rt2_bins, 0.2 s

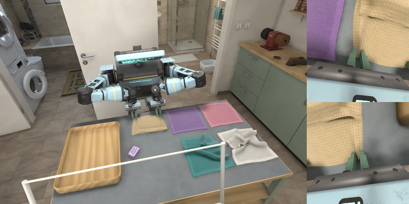R 372 -91 16, 31 0 -95, 0 -100 0, 13. L 379 94 16, 30 0 -95, -1 -100 0, 13. Base. Camera 1389 -112 910, -79 13 -60, 20 98 -4

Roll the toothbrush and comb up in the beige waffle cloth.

0 128 130 128 128 129 128 241 128 126 128 128 127 128 239 128 128 128
